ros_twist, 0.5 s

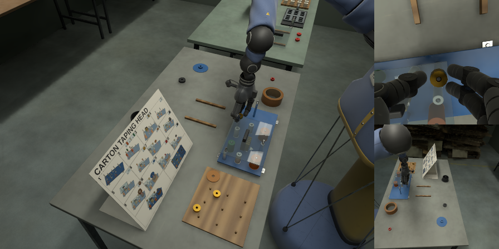R 591 -83 99, -1 0 -100, -51 -86 1, 30, tips 0 -27 176, 15 25 178, -15 26 178. Base. Camera 760 756 903, 5 -69 -73, -100 -8 0

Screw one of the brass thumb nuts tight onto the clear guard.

twist: {linear: {x: -0.005, y: 0.002, z: 0.001}, angular: {x: 0.01, y: 0.00, z: 1.86}}
gripper: {position: 0.030}
thumb: {thumb_x: 0.000, thumb_y: 0.000, thumb_z: 0.000}
index: {index_x: 0.000, index_y: 0.000, index_z: 0.000}
middle: {middle_x: 0.000, middle_y: 0.000, middle_z: 0.000}
cmd_vel: {linear: {x: 0.000, y: 0.000}, angular: {z: 0.000}}
